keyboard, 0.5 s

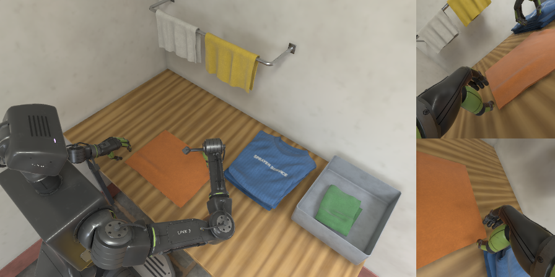R -3 1027 739, 2 100 -8, -9 9 99, 41, tips 15 19 125, 21 75 125, 4 75 126, -12 75 122, -27 77 110. L -392 1058 802, 33 90 27, -68 43 -60, 41, tips 15 -19 124, 21 -75 125, 4 -75 125, -13 -75 122, -28 -78 109. Base. Camera 1924, 0 76 65, 100 0 0

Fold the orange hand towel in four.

R> a25 r29 s29 i3 e16 z11 thumb 0 -5 0 index 0 4 0 middle 0 4 0 ring 0 5 0 little 0 4 0 L> d32 r46 w26 k7 j8 z12 thumb 0 4 0 index 0 -4 0 middle 0 -4 0 ring 0 -4 0 little 0 -5 0
